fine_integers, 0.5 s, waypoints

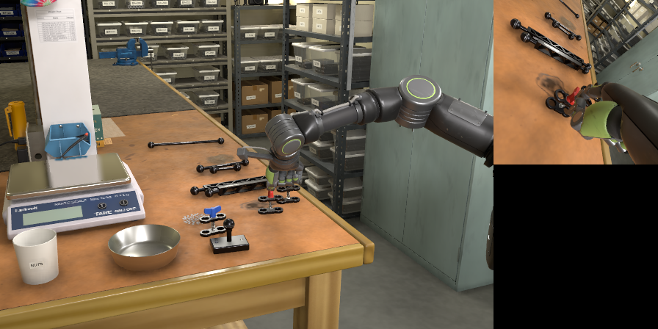R 582 -98 72, 2 -1 -100, 34 -94 2, 0, tips 33 71 88, 30 100 108, 6 47 62, -12 44 57, -26 42 54. Camera 160 963 535, 41 -86 -32, -90 -43 -1
58227,-9756,7179,30811,5345,203,0,3301,7113,8785,3024,10016,10840,561,4691,6244,-1170,4368,5749,-2621,4231,5365

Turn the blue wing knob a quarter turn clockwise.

57951,-10029,10301,30948,5583,-2,0,3317,7078,8816,2998,10319,10749,560,4653,6238,-1156,4371,5814,-2586,4256,5409
